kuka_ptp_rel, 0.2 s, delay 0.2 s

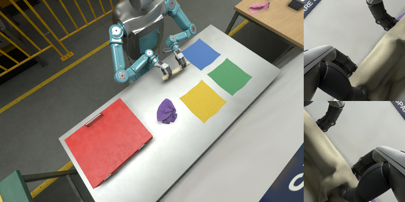R joints 74 34 -98 135 -18 -94 82, 489 -71 70, 62 0 -79, 77 23 60, 27, tips 18 20 125, 21 64 126, 4 60 126. L joints 45 32 -69 135 -26 -83 59, 494 76 72, 63 0 -78, -76 23 -61, 27, tips 17 -21 125, 22 -64 126, 4 -62 126. Torso joints 209. Base. Camera 924 -526 1039, -33 21 -92, 61 79 -4

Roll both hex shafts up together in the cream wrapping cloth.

R: PTP_REL {A1 -0.54, A2 -0.15, A3 1.74, A4 0.48, A5 5.02, A6 -0.42, A7 -0.31}
R: GRIP(12.0)
L: PTP_REL {A1 0.01, A2 -0.07, A3 1.52, A4 0.66, A5 5.56, A6 -1.74, A7 -0.80}
L: GRIP(12.2)
